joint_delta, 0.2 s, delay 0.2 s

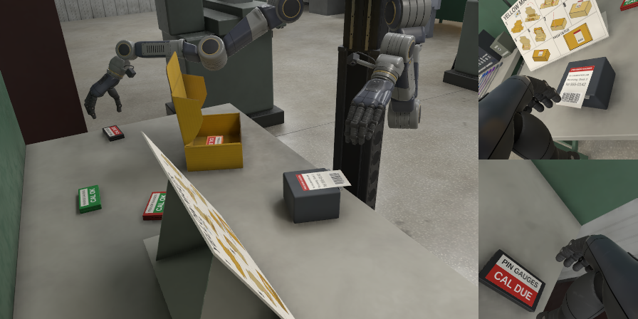R joints 32 68 47 32 -26 -56 -44, 588 -650 884, -6 -17 -98, 95 -32 0, 76, tips 15 1 124, 21 93 125, 4 92 125, -13 93 121, -28 95 107. L joints 48 10 -33 132 14 -93 -5, 422 250 952, 17 0 -99, -99 0 -17, 74, tips 15 -2 125, 21 -92 126, 4 -92 125, -13 -92 121, -27 -93 108. Torso joints 575. Base. Camera 1299 652 1380, -65 -60 -46, -66 75 -6

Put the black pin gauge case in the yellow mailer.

R462454500518507535520496t500501500i500498500m500498500r500498500l500500500 L500500500500500500500501t500499500i500500500m500500500r500500500l500500500 B500500500
